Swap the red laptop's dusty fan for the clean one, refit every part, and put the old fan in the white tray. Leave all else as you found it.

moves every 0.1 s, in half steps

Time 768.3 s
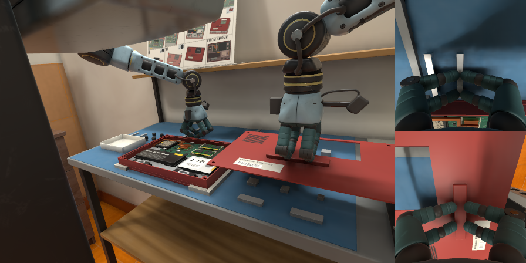C518 R544549340500600500443500418009t519487608i519513609m481513609r481487609e593459292 L494567436500600500582500442000t519508609i519491609m481491609r481508609e427479418

L498500499
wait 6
Lt500498498i500504497m500504497r500497498
Lt500500499i500500499m500501500r500501500
Lt500502500i500498500m500498500r500502500
Lt500504500i500495500m500495500r500505500
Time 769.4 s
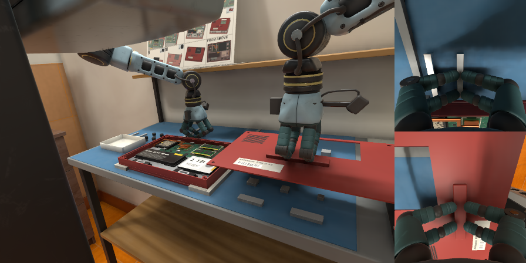C518 R544549340500600500443500418009t519487608i519513609m481513609r481487609e593459292 L494567436500600500582500442001t519508608i519491609m481491609r481509609e427479418

Lt500510501i500490501m500489500r500511500
Li500491500m500491500
Lt500506500
Ri500478479m500478477 Lt500503500
Lr500501500
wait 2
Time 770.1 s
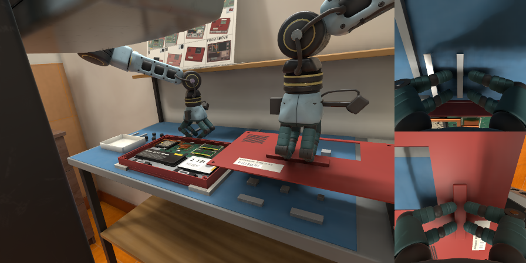C518 R544549340500600500443500418009t519487608i519513609m481513609r481487609e593459292 L494567436500600500582500442022t519519609i519481609m481481609r481519609e427479418

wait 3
L498498499
L498496499
L498494499
L498490499
L498484499
L497478497
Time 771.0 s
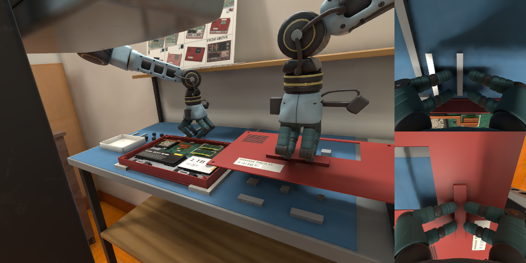C518 R544549340500600500443500418009t519487608i519513609m481513609r481487609e593459292 L494566436500600500581500442022t519519609i519481609m481481609r481519609e427478418

L497466497
L497448497e491472511
L498438499
L498436499
L498448499
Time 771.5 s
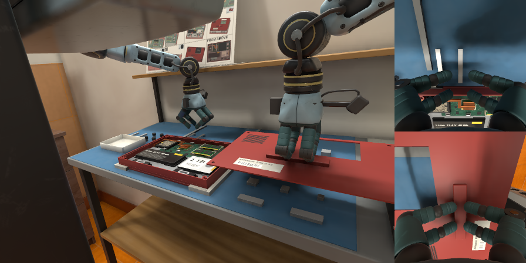C518 R544549340499600500443500418009t519487608i519513609m481513609r481487609e593459292 L494555436500600500581500442022t519519609i519481609m481481609r481519609e424473420

hold
hold
hold
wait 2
L498498499t500505507i500495507m500495507r500505507
Lt500519518i500481518m500480518r500520518
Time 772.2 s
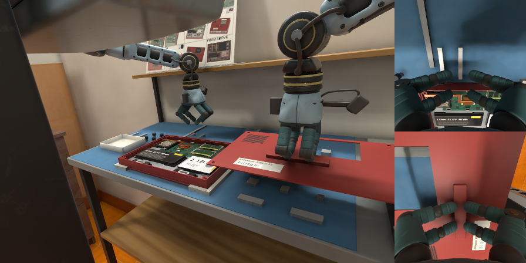C518 R544549340500600500443500418009t519487608i519513609m481513609r481487609e593459292 L494553436500600500582500442023t519519609i519481609m481481610r481519609e423472420

Lt500534521i500464521m500464521r500536521
Lt500538514i500463515m500463515r500537515
Lt500525505i500470506m500470506r500530506
Lt500514499m500484500
Lt500505499r500507499
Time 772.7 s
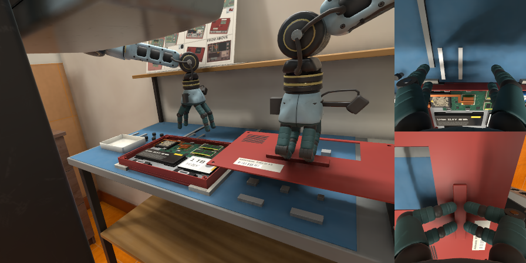C518 R544549340500600500443500418009t519487608i519513609m481513609r481487609e593459292 L494552436500600500582500442111t519563632i519436632m481436632r481564632e423472421

hold
L498498496t500495500i500505500m500505500r500494500
L496492492t500488500i500512500m500512500r500488500
L493488487t500488500m500512500r500488500
L490482484t500489499i500510499m500511499r500489499
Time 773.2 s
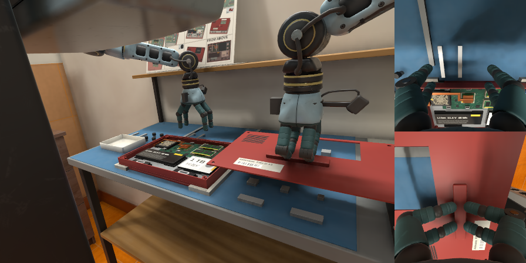C518 R544549340500600500443500418009t519487608i519513609m481513609r481487609e593459292 L494551435500600500581500442093t519554631i519445632m481446632r481554632e423471421

L488482480t500488500i500510500m500510500r500490500
L483484470t500488500i500510500m500511500r500489500
L480488458t500487500i500511500m500512500r500488500
L473490447t500488500i500510500m500511500r500489500
L468494441t500489500i500510500m500511500r500489500
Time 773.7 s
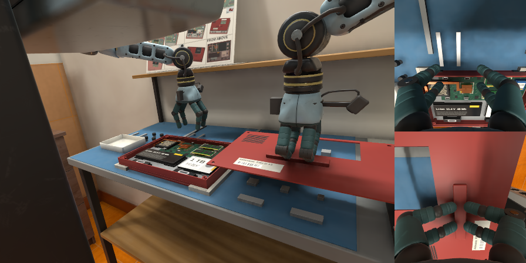C518 R544549340499600500443500418009t519487608i519513609m481513609r481487609e593459292 L490549427500600501581500442059t519535631i519459632m481461631r481539631e418470420

L467496437t500495500i500511500m500511500r500489500
L467498437t500496500i500510500m500505500r500495500
L468500438i500505500m500505500r500495500
L468504441t500499500m500502500r500498500
L471506443499498502500t500494499i500508498m500510498r500490498
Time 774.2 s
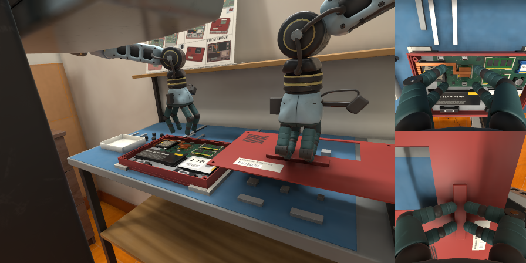C518 R544549340499600500443500418009t519487608i519513609m481513609r481487609e593459292 L484549415500600501582500442045t519530631i519469632m481470631r481530631e411470419

L474508450t500499500i500503500m500502500r500498500
L481510464i500501500
L486514476
L491518485m500498500r500502500
L493518489
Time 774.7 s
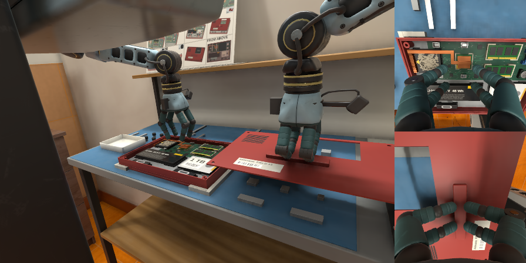C518 R544549340500600500443500418009t519487608i519513609m481513609r481487609e593459292 L480551409500600500582500443041t519528631i519471631m481472631r481528631e409471418

L496514492
hold
hold
hold
hold
L500514500
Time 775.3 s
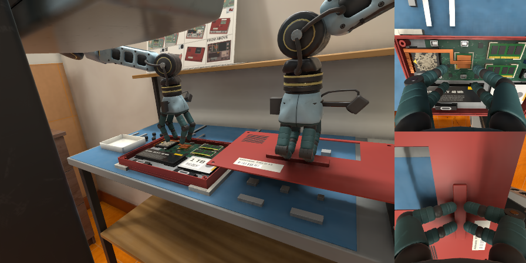C518 R544549340500600500443500418009t519487608i519513609m481513609r481487609e593459292 L480553408500600500582500443041t519529631i519471631m481471631r481529631e409472418

L500530500
L500536500
L500532500
L500520497
hold
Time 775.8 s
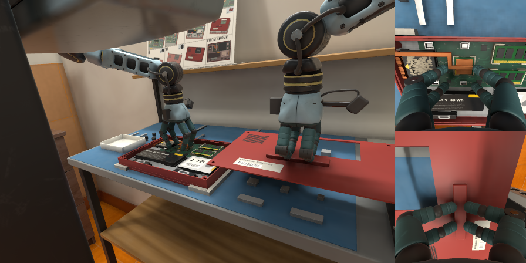C518 R544549340500600500443500418009t519487608i519513609m481513609r481487609e593459292 L480559409499600500582500443041t519529631i519471631m481471631r481529631e411474417

hold
hold
Lt500494500i500506500m500506500r500494500
Lt500497499i500505499m500504499r500496499
Lt500495499i500509498m500509498r500491498
Lt500494498i500511497m500508498r500492498
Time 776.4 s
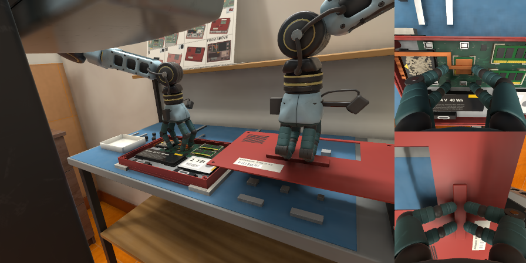C518 R544549340500600500443500418009t519487608i519513609m481513609r481487609e593459292 L480559408500600500582500443037t519526631i519473631m481476630r481524630e411474417

Lt500494499i500510498
Lt500494499i500509498m500505499r500495499
Lt500495500i500508499m500505499r500495499
Lt500495499i500509498m500505499r500495499
Lt500494499i500511498m500505499r500495499
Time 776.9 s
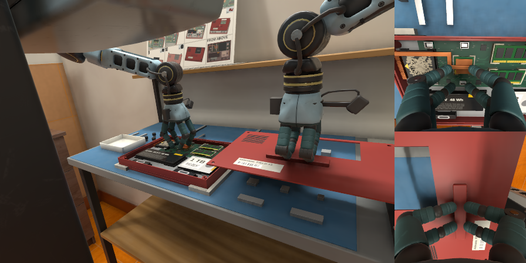C518 R544549339500600500443500418009t519487608i519513609m481513609r481487609e593459292 L480559408500600500582500443027t519521630i519478630m481484629r481516629e410474417

Li500512496m500505498r500495498
L498500499t500493498i500513496m500505498r500495498
Lt500492497i500515495m500505498r500495498
hold
L498498499t500490497i500517494m500504499r500496499
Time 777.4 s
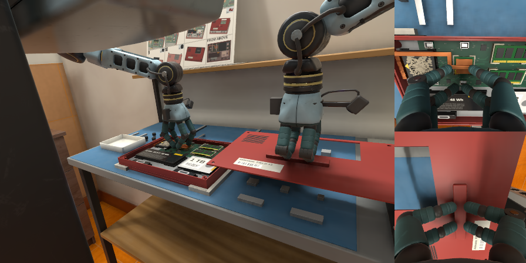C518 R544549340500600500443500418009t519487608i519513609m481513609r481487609e593459292 L480559409500600500582500443027t519522630i519478630m481491626r481509626e410474417

Lt500489497i500518494m500504499r500496499
Lt500488496i500520493m500504498r500496498
L498496499t500487496i500521492m500504498r500495498
L498494499i500522491m500505497r500495497
L498494499t500486495i500523491m500506497r500494497
L498494499
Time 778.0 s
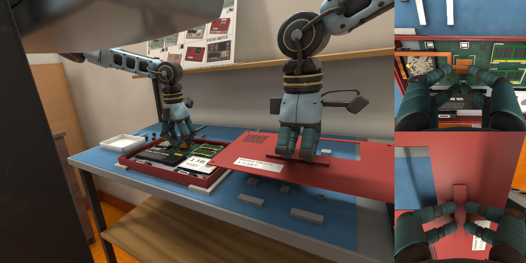C518 R544549340500600500443500418009t519487608i519513609m481513609r481487609e593459292 L480558408500600500582500443027t519522630i519478630m481494625r481506625e410474417

hold
hold
hold
L501496498500500497500
L501492498
L500488497
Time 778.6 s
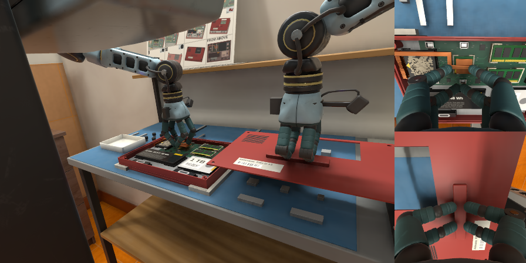C518 R544549340500600500443500418009t519487608i519513609m481513609r481487609e593459292 L481558408500600500582499443027t519521630i519478630m481494625r481506625e410474417

L503482497
L510474498
L523468501502500501500
L549472504
L576480508502500504500e578502515
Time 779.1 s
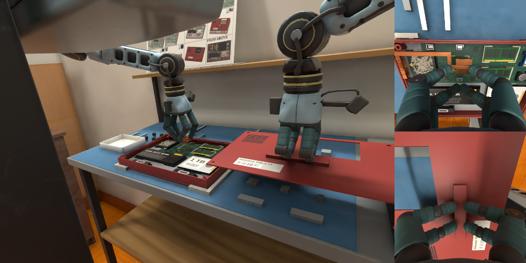C518 R544549340500600500443500418009t519487608i519513609m481513609r481487609e593459292 L484553409500600500582500443027t519521630i519478630m481494625r481506625e412473418

L599486508
L609490512503500503500
L612494511
L610498510504500501500
L610502510
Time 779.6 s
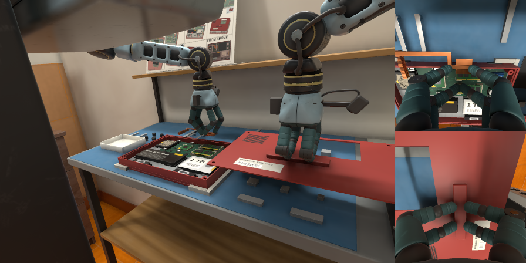C518 R544549340500600500443500418009t519487608i519513609m481513609r481487609e593459292 L503551411498600501582502443027t519521630i519478630m481494625r481506625e433475419

L606510509504500501500
L583528509
L557546506503500500500
L529554503
L510550500
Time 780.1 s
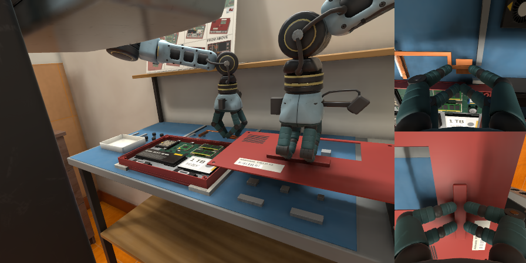C518 R545549339499600500443500418009t519487608i519513609m481513609r481487609e593459292 L521557413496600502582504443027t519521630i519478630m481494625r481506625e450479414

L500536500
hold
L496510499
hold
L497502500
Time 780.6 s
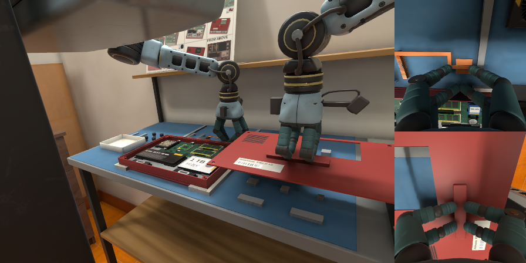C518 R544549339499600500443500418009t519487608i519513609m481513609r481487609e593459292 L522563413497600503582504443027t519521630i519478630m481494625r481506625e451481412

hold
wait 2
Lt500488496i500521492m500503499r500497499
Lt500497499i500508497m500491503r500509503
Lt500509501i500493500m500477505r500523505
Lt500512501i500488501m500474505r500527505
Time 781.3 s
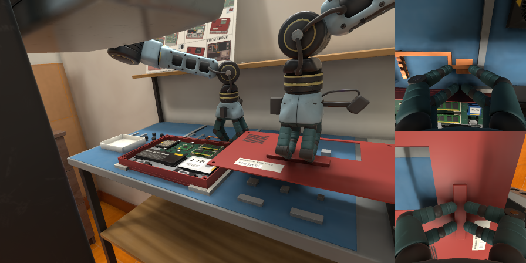C518 R544549339499600500443500418009t519487608i519513609m481513609r481487609e593459292 L522563413497600503582504443028t519523630i519479630m481486628r481514628e451481412

Lt500513501i500486501m500480503r500520503
Lt500507501i500491501
L500500497t500507501i500496500
Lt500507501
Lt500508501
Lt500509501
Lt500510501
hold
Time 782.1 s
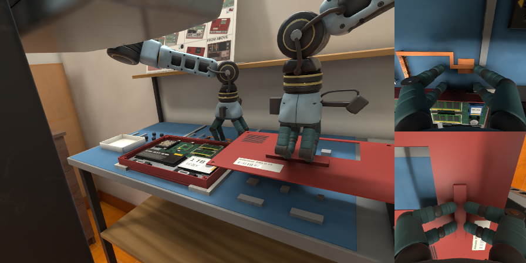C518 R544549340500600500443500418009t519487608i519513609m481513609r481487609e593459292 L521563414497600503582504443048t518530631i519466631m481467631r481533631e451481413

Lt500511500
Lt500511500
Lt500512500
hold
L502498494t501513501
L502496494
L505490494t501513501
L505482494t500513500
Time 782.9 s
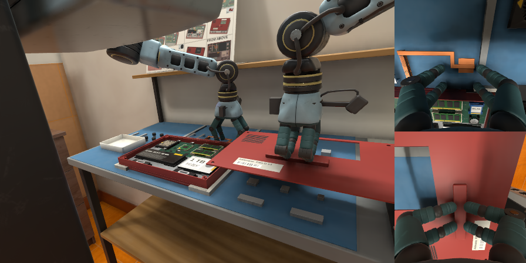C518 R544549340500600500443500418009t519487608i519513609m481513609r481487609e593459292 L522562413497600503582504443058t519540632i519466631m481467631r481533631e451481413

L501464496t500508500
L491438498t500494500
L463428504498478499500t500491500
L424434511497438495500t500492500
L386452516494398492500
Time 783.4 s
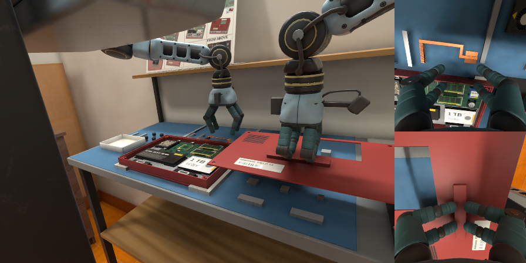C518 R545549339499600500443500418009t519487608i519513609m481513609r481487609e593459292 L518552414498600502588503453054t519536631i519466631m481467631r481533631e444476417

L357472520492372491500
L343486522489360491500
L335498523487356494500
L339504521485358496500
L347510520484366497500
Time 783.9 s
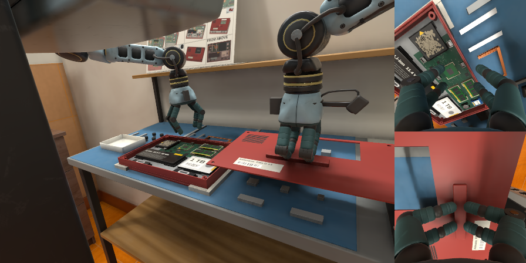C518 R544549340499600500443500418009t519487608i519513609m481513609r481487609e593459292 L485549419507600497586496552053t519534631i519466631m481466631r481533631e410474417

L376518515486392499500
L417528510490428500500
L458528504494462501500
L483520502
hold
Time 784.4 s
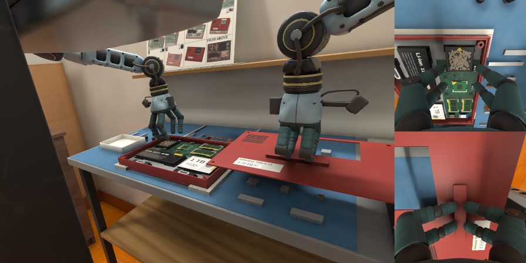C518 R544549340500600500443500418009t519487608i519513609m481513609r481487609e593459292 L472553420510599494558499582053t519534631i519466631m481466631r481533631e396471412

hold
hold
hold
L500514497
L500528497499500502500
L500534497
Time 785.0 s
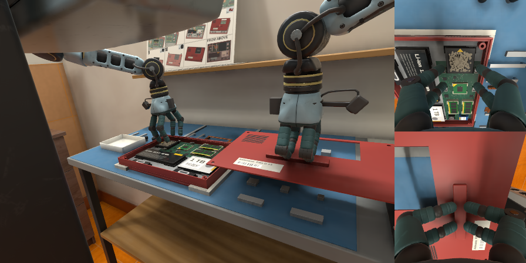C518 R544549340500600500443500418009t519487608i519513609m481513609r481487609e593459292 L471555420509599494557500582053t519534631i519466631m481466631r481533631e396472412

L500530497
L497518497
hold
L498502499
hold
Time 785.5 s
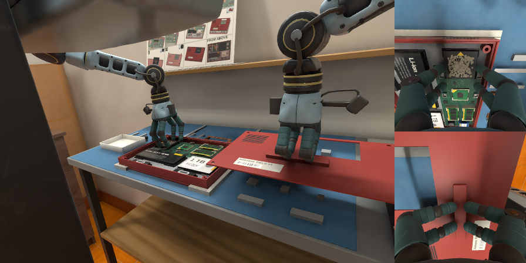C518 R544549340500600500443500418009t519487608i519513609m481513609r481487609e593459292 L471559420509599494557500582053t519534631i519466631m481466631r481533631e397474412

hold
Lt499499500
Li500511500m500510500r500490500
Lt500494499i500509499m500508499r500492499
Lm500508499r500492499
Lt500492499i500509499m500506499r500494499
Lt500492499i500509499m500507499r500493499
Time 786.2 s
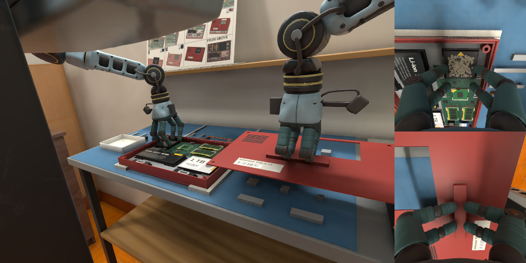C518 R544549339500600500443500418009t519487608i519513609m481513609r481487609e593459292 L471559420509599494557500582041t519530631i519472630m481475630r481525630e397474412

Lt500492499i500510498m500508498r500492498
Lt500493499i500511498m500508498r500492498
Lt500492498i500512497m500506498r500494498
Lt500491499i500514497m500505499r500495499
Lt500490498i500515496m500505499r500495499
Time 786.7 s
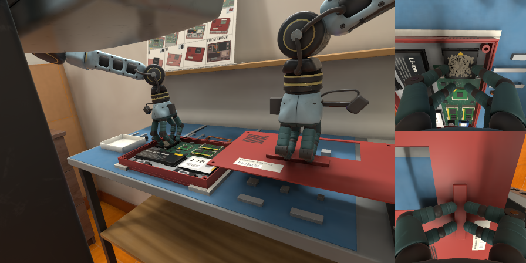C518 R544549340500600500443500418009t519487608i519513609m481513609r481487609e593459292 L471559420509599494557500582038t518527630i519473631m481485628r481515628e397474412

L498500499t500489498i500517496m500505499r500495499
Lt500489497i500518495m500504498r500496498
L500498497t500488497i500519494m500504498r500496498
Lt500487496i500521493m500504498r500496498
hold
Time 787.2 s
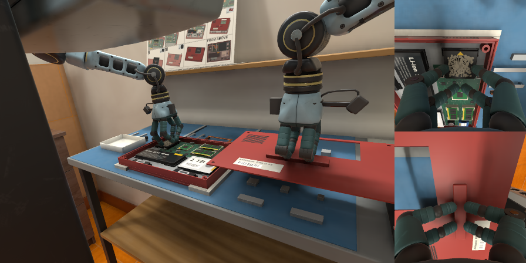C518 R544549340500600500443500418009t519487608i519513609m481513609r481487609e593459292 L472559420509599494557500582038t518527630i519473631m481492625r481508625e397474412

L498496499t500485496i500523493m500504499r500496499
hold
L498494499
L498494499
L498494499
Lt500487497i500522493m500500499r500500499
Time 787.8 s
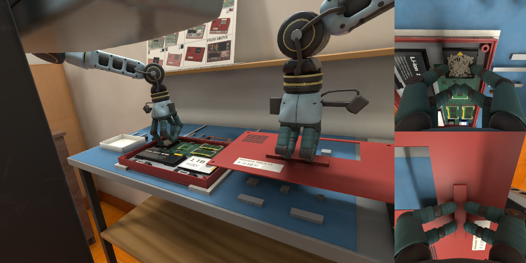C518 R544549340500600500443500418009t519487608i519513609m481513609r481487609e593459292 L471558420509599494557500582038t518526630i519473631m481493626r481507626e397473412

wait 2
L500498497
L500496497
L500494497t500486496i500523493m500502500r500498500
L498490499
L498486499
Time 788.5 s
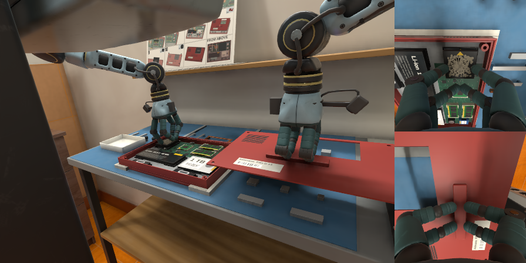C518 R544549340500600500443500418009t519487608i519513609m481513609r481487609e593459292 L471557420509599494557500582038t518527630i519473631m481493625r481507625e397473412

L498478499
L498466499t500487496i500522493m500501500r500499500e496482505
L494456501500504500500
L468456510500528500500t500487497i500521494m500499500r500501500
L436462525500558500500
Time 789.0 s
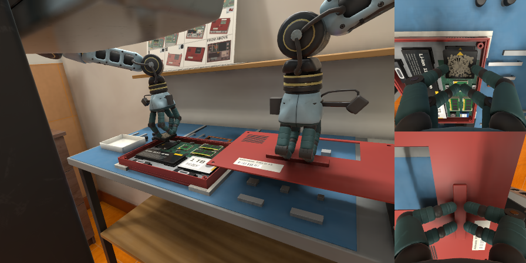C518 R544549340500600500443500418009t519487608i519513609m481513609r481487609e593459292 L470551421508599494561500580038t518526630i519473631m481493626r481507626e394469412

L402472538500588500500t500488497
L380480549500608500500
L368488555500620500500
L364494557500626500500
L361500557500628500500
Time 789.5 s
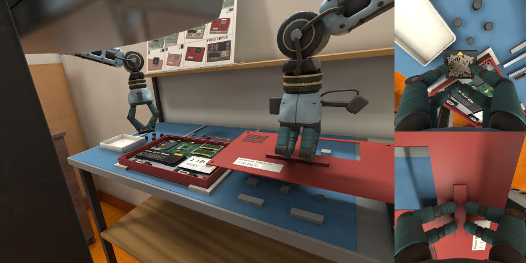C518 R544549340500600500443500418009t519487608i519513609m481513609r481487609e593459292 L447547431502599490598500520038t518526630i519473631m481492626r481508626e383461406

L362506555500626500500
L371508550500618500500
L388512543502602501500
L422520529502572501500
L456528516502540501500
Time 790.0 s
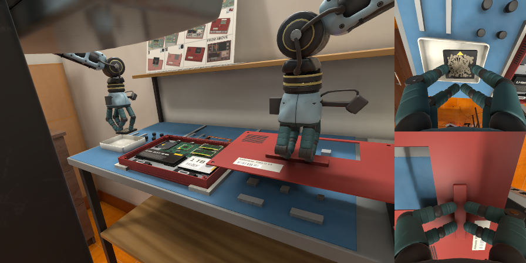C518 R544549340500600500443500418009t519487608i519513609m481513609r481487609e593459292 L422549441495599491584499446038t518526630i519473631m481492626r481508626e377456400

L483524505
hold
hold
hold
hold
hold
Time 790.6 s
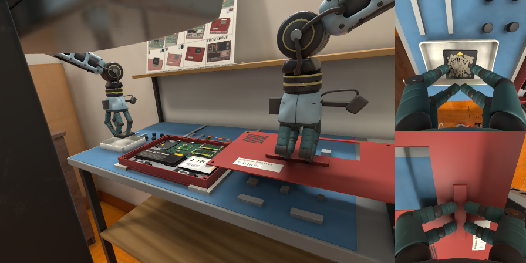C518 R544549340500600500443500418009t519487608i519513609m481513609r481487609e593459292 L420553442494599492580500440038t518526631i519473631m481492626r481508626e377457401

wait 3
L503510497500494500500
L501524496500486500500
L501536496
L501542496500492500500
L500536497
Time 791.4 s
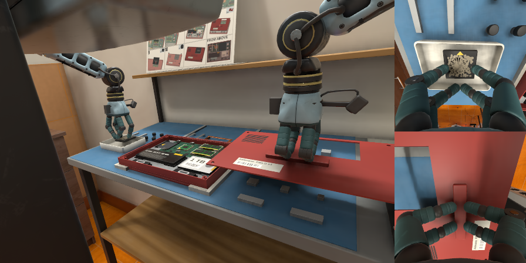C518 R544549340500600500443500418009t519487608i519513609m481513609r481487609e593459292 L421558442494599491583500445038t518526630i519473631m481492626r481508626e379459402

L500526497
hold
hold
L501500498
hold
hold
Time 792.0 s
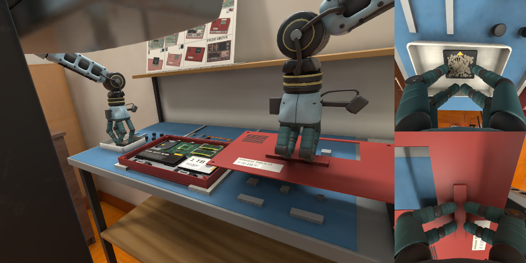C518 R544549340500600500443500418009t519487608i519513609m481513609r481487609e593459292 L421561442494599491584500445038t518526631i519473631m481492626r481508626e380461403

hold
Lt500492498i500514496m500494502r500506502
Lt500502500i500502499m500482505r500518505
Lt500508501i500493500m500475505r500525505
Lt500509500i500491500m500479503r500521503
Lt500507500m500487501r500513501
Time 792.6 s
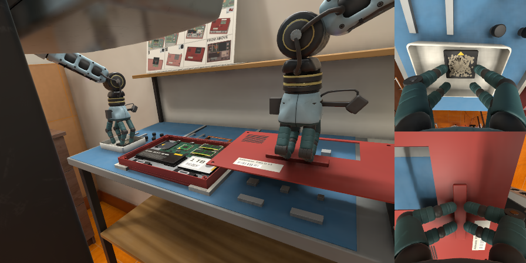C518 R544549340500600500443500418009t519487608i519513609m481513609r481487609e593459292 L421561442494599491584500445048t518533631i519469631m481471631r481529631e380461403

Lt500503500i500496500
hold
hold
Lt500499500
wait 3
L500496497
L500492497
L500484497
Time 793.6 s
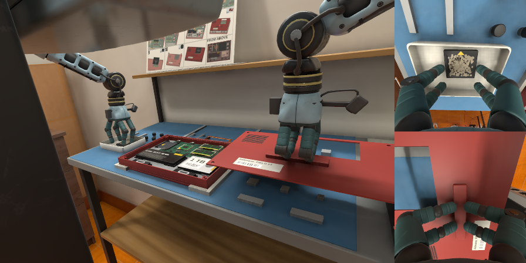C518 R544549340500600500443500418009t519487608i519513609m481513609r481487609e593459292 L421561442494599491584500445054t518535631i519465631m481465631r481535631e380461403

L500478497
L500468497
L503464497
L521468494503500497500
L544476490507500495500
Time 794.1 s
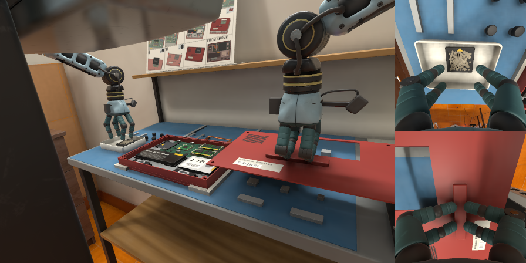C518 R544549340500600500443500418009t519487608i519513609m481513609r481487609e593459292 L421556441494599491584500445054t518535631i519465631m481465631r481535631e378458402

L584484483512502492500
L617490477517502488500
Rt500515486i500478480m500478476r500522474 L641492473520502485500
L653494470521502484500e549532538
L659494470522504482500e557534541
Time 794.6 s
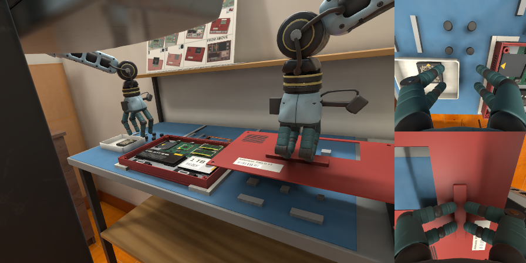C518 R544549340500600500443500418009t519487608i519513609m481513609r481487609e593459292 L444553438502600503583500444054t518535631i519465631m481465631r481535631e383462405

L660494468522504482500
L660494468522504482500
L660494468522504482500
L661494466524504481500
L661494466525502482500
